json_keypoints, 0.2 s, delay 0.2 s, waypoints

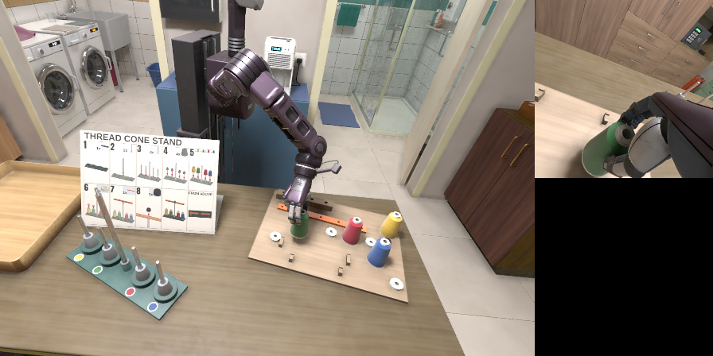R 431 -441 953, 16 -5 -99, -28 -96 0, 35, tips 12 12 105, 20 60 105, 5 60 105, -8 34 49, -18 33 44. Base. Camera 457 -1013 1516, -18 77 -61, 96 28 7
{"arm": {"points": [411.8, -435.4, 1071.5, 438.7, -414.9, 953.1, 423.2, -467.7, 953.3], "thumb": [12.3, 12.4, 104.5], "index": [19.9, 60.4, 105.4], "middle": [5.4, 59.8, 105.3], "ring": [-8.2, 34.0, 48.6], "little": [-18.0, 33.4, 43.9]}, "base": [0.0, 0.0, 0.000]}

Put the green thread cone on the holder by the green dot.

{"arm": {"points": [405.5, -447.0, 1081.3, 430.1, -433.9, 962.8, 418.5, -473.3, 963.2], "thumb": [13.1, 31.4, 100.7], "index": [18.8, 50.8, 103.4], "middle": [5.2, 50.6, 102.4], "ring": [-8.3, 33.3, 49.3], "little": [-17.8, 33.9, 43.6]}, "base": [0.3, 0.2, 0.000]}
